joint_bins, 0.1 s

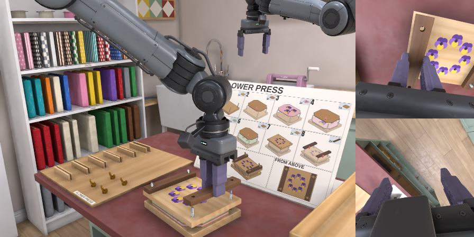R joints 43 -6 -12 68 0 -102 14, 662 -126 1200, 16 -3 -99, -2 -100 3, 94. L joints 44 61 -124 125 -23 -54 58, 98 261 954, -1 1 -100, 92 39 0, 25. Torso joints 771. Base. Camera -509 491 1286, 94 -24 -26, -26 -96 -4

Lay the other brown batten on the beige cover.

128 128 128 128 128 128 128 255 128 128 128 127 130 128 127 0 128 128 128 128
